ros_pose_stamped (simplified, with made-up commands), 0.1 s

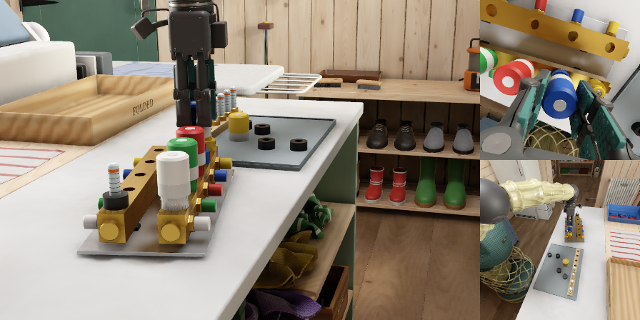R 693 166 131, -1 0 -100, 5 -100 0, 37. Camera 471 1144 350, 15 -95 -28, -99 -15 -2
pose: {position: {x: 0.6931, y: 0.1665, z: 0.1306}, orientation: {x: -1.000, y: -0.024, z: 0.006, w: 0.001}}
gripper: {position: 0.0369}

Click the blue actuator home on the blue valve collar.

pose: {position: {x: 0.6932, y: 0.1662, z: 0.1287}, orientation: {x: -1.000, y: -0.024, z: 0.005, w: 0.001}}
gripper: {position: 0.0000}
